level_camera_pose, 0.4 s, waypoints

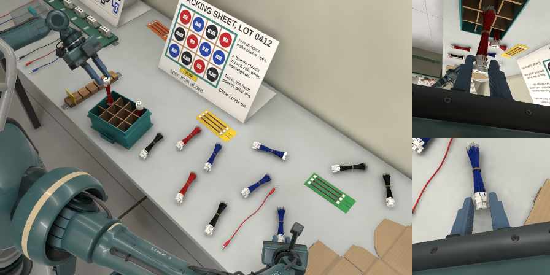R 206 1107 512, 9 70 71, 99 0 -12, 24. L -316 926 964, 55 74 -38, 57 1 82, 24. Base. Camera 1132, 0 78 62, 100 0 0
R552777378509570571599500488024 L421732491555574462557501582024 B500500500

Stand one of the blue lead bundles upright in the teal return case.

R552777378509570570599500488014 L422746491558571460557500582014
